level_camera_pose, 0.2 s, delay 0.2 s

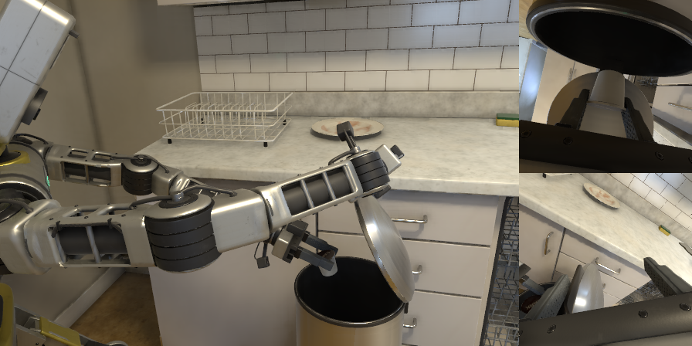R 206 313 775, 27 37 89, 78 -63 2, 110. L 129 516 792, 88 37 -30, 32 1 95, 48. Camera 1322, -2 36 93, 100 5 0
R551578444527537589578437502110 L532629448588537470532501595048

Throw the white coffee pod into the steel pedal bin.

R552578444527537589577437502110 L532629448588537470532501595077
